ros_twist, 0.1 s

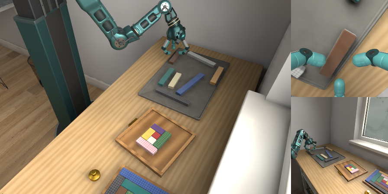R 458 220 805, 2 0 -100, -98 20 -2, 47, tips 0 -33 136, 27 16 136, -27 16 136. Base. Camera 634 -785 1473, -23 67 -70, 95 32 0

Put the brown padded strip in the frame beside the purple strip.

twist: {linear: {x: -0.007, y: 0.016, z: -0.018}, angular: {x: -0.07, y: 0.07, z: -0.04}}
gripper: {position: 0.047}
thumb: {thumb_x: 0.000, thumb_y: 0.000, thumb_z: 0.000}
index: {index_x: 0.000, index_y: 0.000, index_z: 0.000}
middle: {middle_x: 0.000, middle_y: 0.000, middle_z: 0.000}
cmd_vel: {linear: {x: 0.000, y: 0.000}, angular: {z: 0.00}}
